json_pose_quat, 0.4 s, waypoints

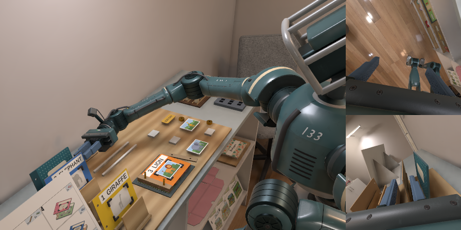R 623 -341 126, 66 74 -9, 68 -65 -34, 30. L 393 339 265, 0 0 -100, 0 -100 0, 110. Base. Camera 633 662 827, -25 -83 -49, -96 28 2
{"right": {"position": [0.623, -0.341, 0.126], "rotation": [0.379, -0.717, -0.180, -0.557], "gripper": 0.030}, "left": {"position": [0.393, 0.339, 0.265], "rotation": [0.000, 1.000, 0.001, 0.000], "gripper": 0.110}, "base": [0.000, 0.000, 0.000]}

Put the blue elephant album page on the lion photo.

{"right": {"position": [0.625, -0.339, 0.125], "rotation": [0.378, -0.717, -0.179, -0.557], "gripper": 0.000}}
